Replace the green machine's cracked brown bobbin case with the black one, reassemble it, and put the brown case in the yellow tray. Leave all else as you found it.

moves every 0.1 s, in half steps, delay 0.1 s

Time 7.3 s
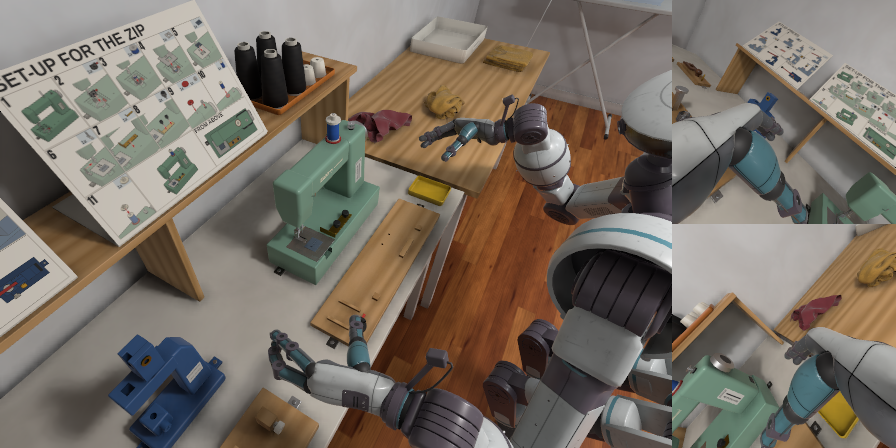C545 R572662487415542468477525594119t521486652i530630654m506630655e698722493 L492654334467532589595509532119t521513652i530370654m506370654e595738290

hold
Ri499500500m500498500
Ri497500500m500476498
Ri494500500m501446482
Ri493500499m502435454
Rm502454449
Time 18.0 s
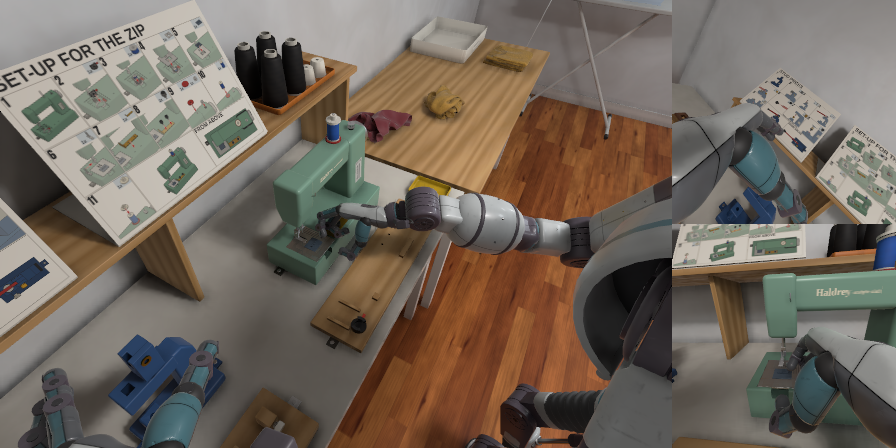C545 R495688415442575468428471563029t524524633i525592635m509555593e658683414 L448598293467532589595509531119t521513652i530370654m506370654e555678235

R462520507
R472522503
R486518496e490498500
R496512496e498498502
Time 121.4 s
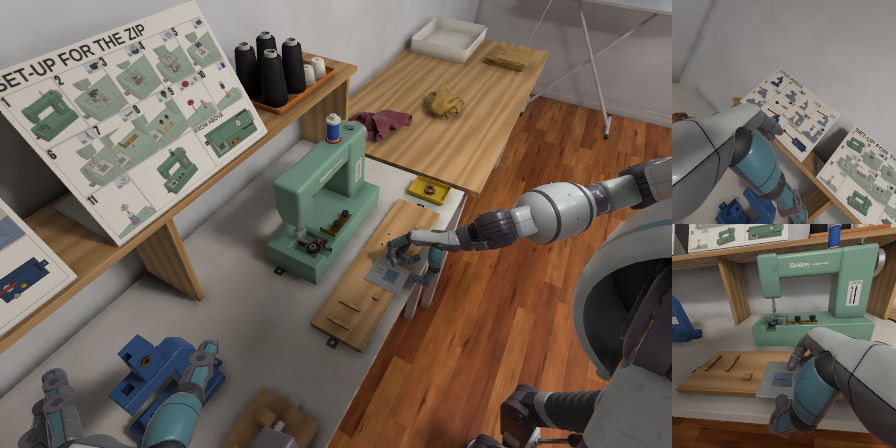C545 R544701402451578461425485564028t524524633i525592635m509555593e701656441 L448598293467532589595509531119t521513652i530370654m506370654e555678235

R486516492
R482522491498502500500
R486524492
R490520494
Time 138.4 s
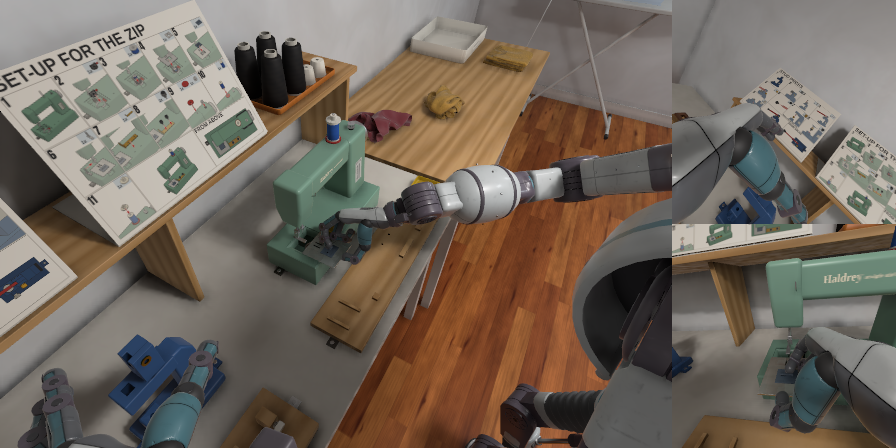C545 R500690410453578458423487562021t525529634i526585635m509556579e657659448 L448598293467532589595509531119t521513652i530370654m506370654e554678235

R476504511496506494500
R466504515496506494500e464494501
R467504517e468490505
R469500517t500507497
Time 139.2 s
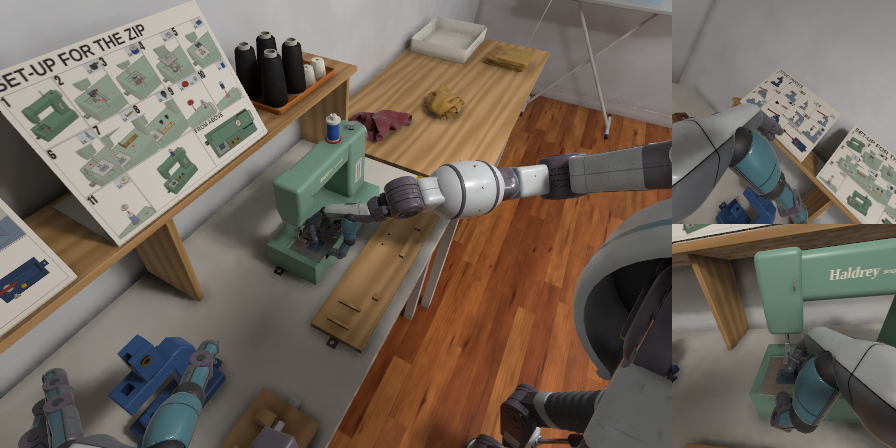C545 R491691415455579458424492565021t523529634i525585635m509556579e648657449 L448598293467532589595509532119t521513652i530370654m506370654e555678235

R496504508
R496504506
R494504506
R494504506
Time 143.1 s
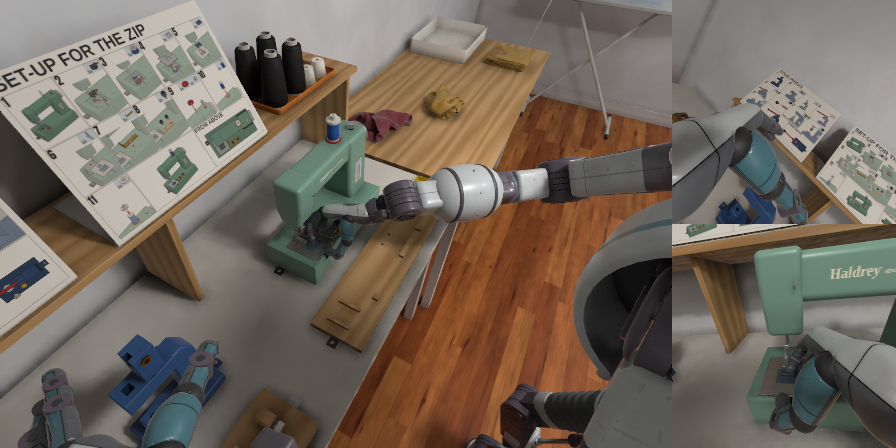C545 R489692416452578460425486565026t524525634i525588635m509556579e648659447 L448598293467532589595509531119t521513652i530370654m506370654e555678235

Ri499504501
R500508500
R502514500
R502520498
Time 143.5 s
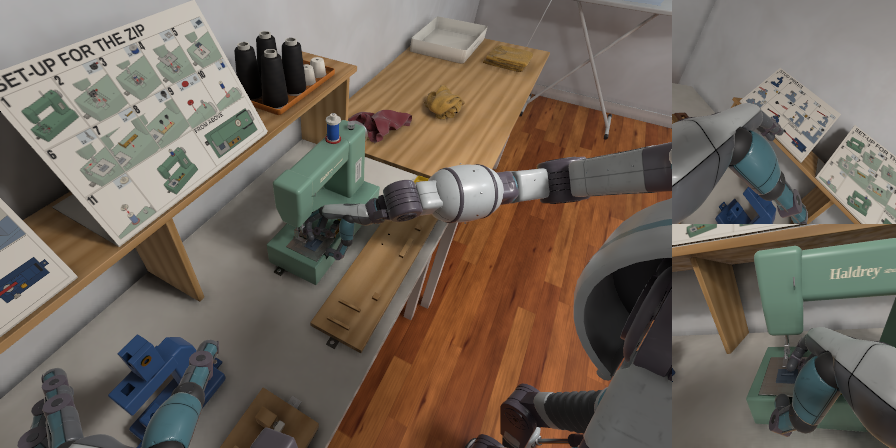C545 R489692416451578460425486565028t524525634i525591635m509556579e648659447 L448598293467532589595509531119t521513652i530370654m506370654e555678236

R502526498
R502530498500500498500
R502534498i498501503
R502534498500500496500
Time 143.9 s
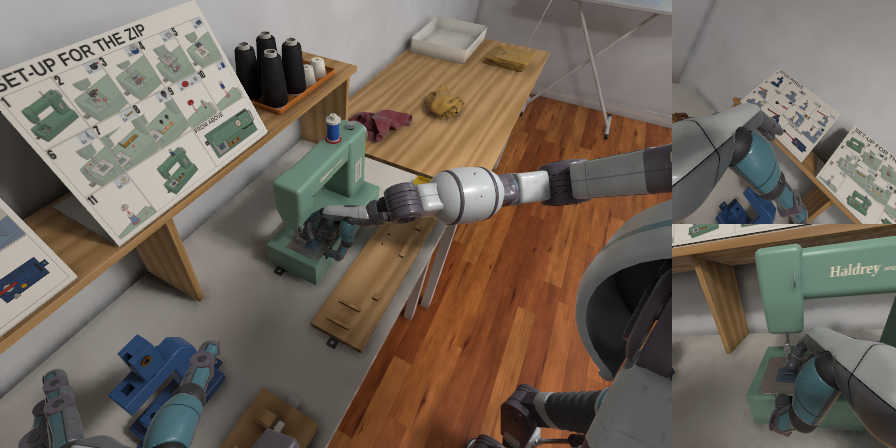C545 R489693416450577461425484564028t524525634i526592633m509556579e649660446 L449598292467532589595509531119t521513652i530370654m506370654e555678236

Ri497501504
Ri497501505
Ri497500505
R504532498
Ri497500506
hold
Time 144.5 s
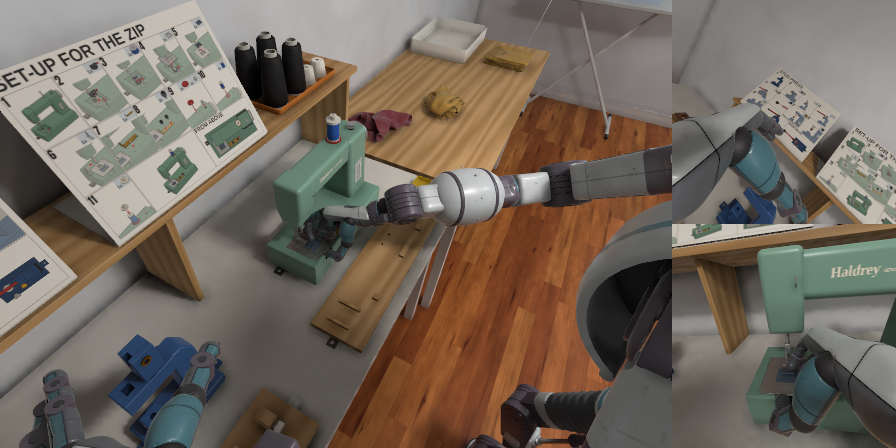C545 R489693416449578462425482564028t524525634i525591634m509556579e649661446 L449598292467532589595509531119t521513652i530370654m506370654e555678236

R502526498e496496504
R502516500i497500505e496492510
R502504502e496490512
R502496504e498488512
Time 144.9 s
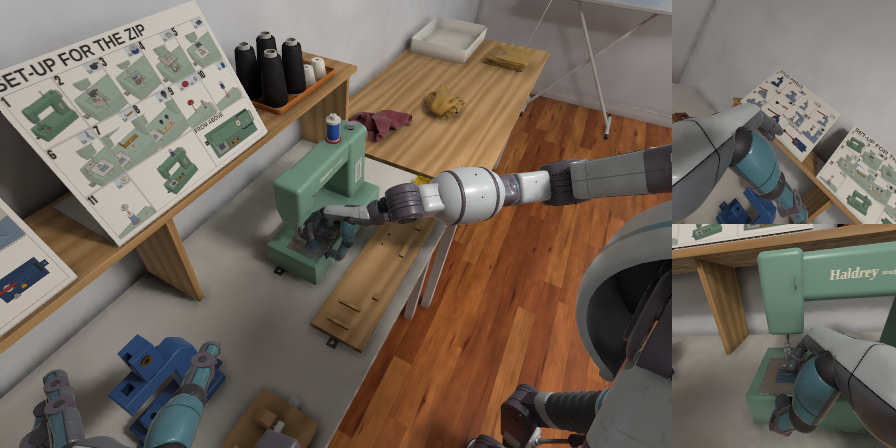C545 R489692416450578462425483564028t524525634i524590637m509556579e649660447 L448598292467532589595509531119t521513652i530370654m506370654e555679235

R508490504i498501501
R518482501
R538476493i500501497m500499503
R559476482i500500497m500499508
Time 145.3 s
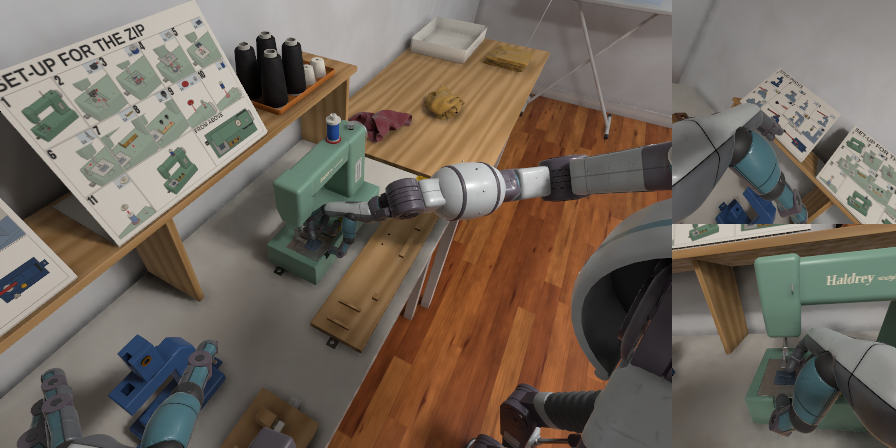C545 R492689417451578461425485564028t524525634i524591639m509556579e652658449 L448598293467532589595509531119t521513652i530370654m506370654e554678235

R577476478i501500497m500498509e568494508
R589468481m500499509e578484514
R596460489i500500499m500500506e585476519
R598460491e589470519
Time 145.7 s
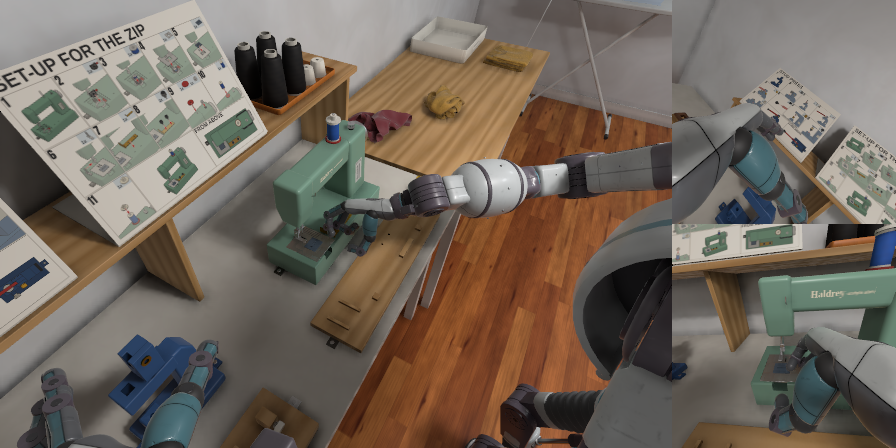C545 R508683413451578461425485565027t524525634i525591635m509554590e667656451 L448598293467532589595509531119t521513652i530370654m506370654e554678235

R598458493m500501502e589466517
R596456493e589460517
R584464495e576462514
R564474496e558468510
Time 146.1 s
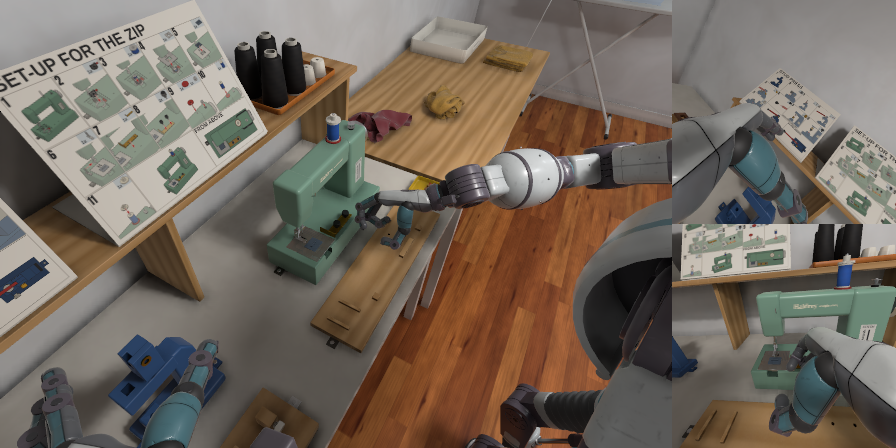C545 R527674411451578461425485565027t524525634i525591635m509555593e685649454 L448598293467532589595509531119t521513652i530370654m506370654e554678235

R538484497e536478507
R516494497
hold
hold
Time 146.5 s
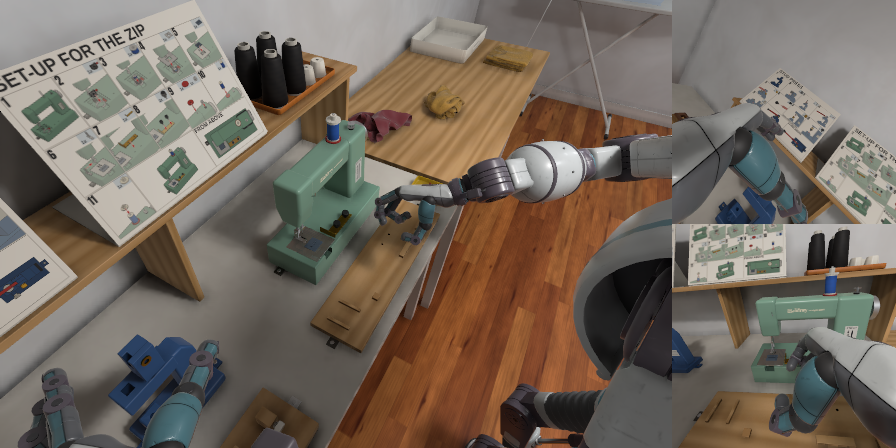C545 R534671411451578461425486565027t524525634i525591635m509555593e689646455 L448598293467532589595509531119t521513652i530370654m506370654e554678235

hold
hold
hold
hold
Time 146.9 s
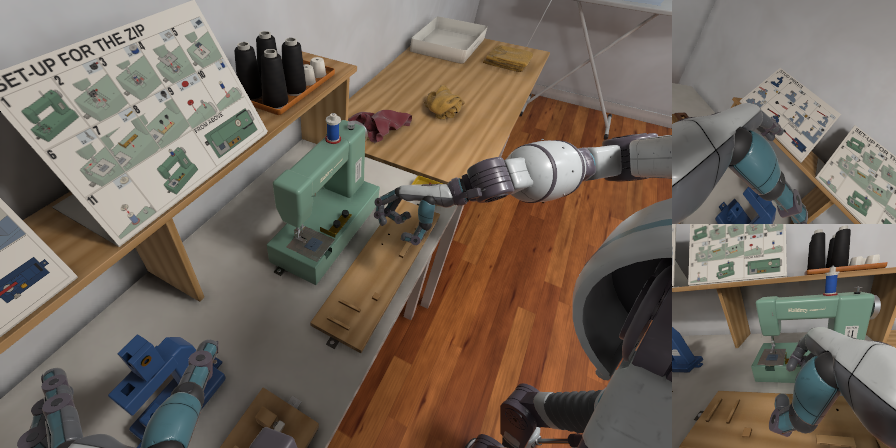C545 R534671411452578461425486564027t524525634i525591635m509555593e689646455 L448598293467532589595509531119t521513652i530370654m506370654e554678235

hold
hold
hold
hold
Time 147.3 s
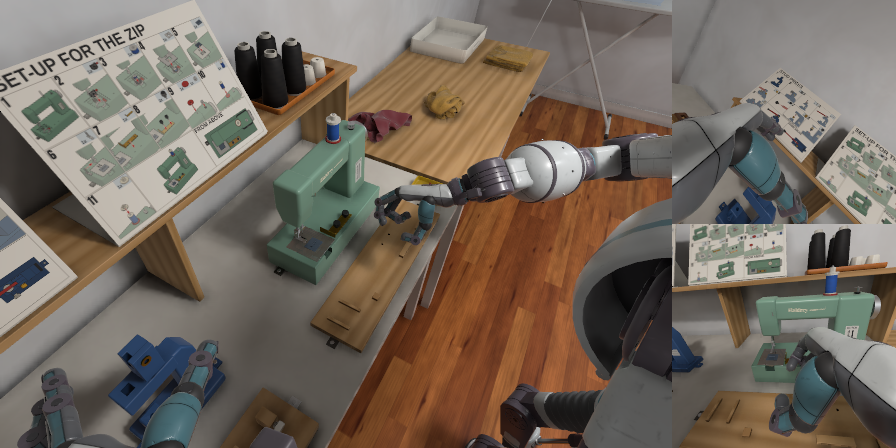C545 R534671411452578461425486564027t524525634i525591635m509555593e689646455 L448598293467532589595509531119t521513652i530370654m506370654e554678235

done
